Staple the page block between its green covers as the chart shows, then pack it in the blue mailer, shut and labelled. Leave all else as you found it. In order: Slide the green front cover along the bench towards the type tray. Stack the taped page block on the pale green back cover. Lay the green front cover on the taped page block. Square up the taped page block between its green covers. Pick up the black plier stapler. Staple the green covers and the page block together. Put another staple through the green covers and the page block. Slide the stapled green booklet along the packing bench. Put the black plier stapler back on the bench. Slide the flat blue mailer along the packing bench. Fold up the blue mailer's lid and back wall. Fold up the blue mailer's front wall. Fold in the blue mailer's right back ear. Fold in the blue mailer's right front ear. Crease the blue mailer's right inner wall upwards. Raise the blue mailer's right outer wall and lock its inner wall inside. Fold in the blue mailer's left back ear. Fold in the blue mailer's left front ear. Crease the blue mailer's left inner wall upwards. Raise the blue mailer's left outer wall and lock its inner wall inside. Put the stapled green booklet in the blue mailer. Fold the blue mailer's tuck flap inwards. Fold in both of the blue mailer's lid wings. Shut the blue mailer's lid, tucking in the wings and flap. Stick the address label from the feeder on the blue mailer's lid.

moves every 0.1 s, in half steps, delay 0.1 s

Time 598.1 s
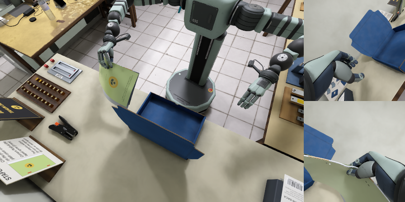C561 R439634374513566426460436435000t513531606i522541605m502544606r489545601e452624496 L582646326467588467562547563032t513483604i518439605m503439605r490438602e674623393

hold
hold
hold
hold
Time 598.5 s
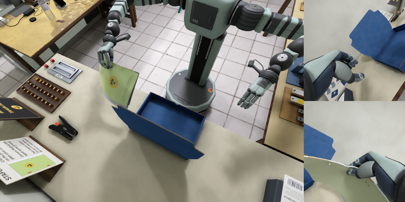C561 R439634374513566426460436435000t513531606i522541605m502544606r489545601e452624496 L582646326467588467562547563032t513483604i518439605m503439605r490438602e674623393

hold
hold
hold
R534498476
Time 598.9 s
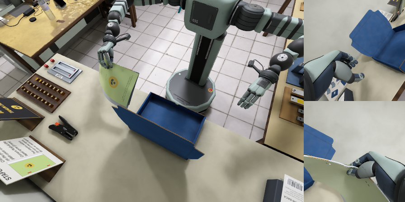C561 R439634374513566426460436435000t513531606i522541605m502544606r489545601e452624496 L582646326467588467562547563032t513483604i518439605m503439605r490438602e674623393

R566498449500498500500
R582498435
R580498437500498500500
R579496439498498500500e511508433
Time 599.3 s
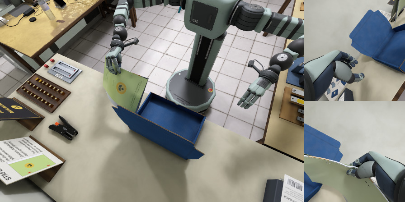C561 R452634363514567427461436434000t513531606i522541605m502544606r489545601e452624488 L582647326467588467562547563032t513483604i518439605m503439605r490438602e674623393

R579496440498498502500e516512430
R577498440
R577498438500498500500
R577496438
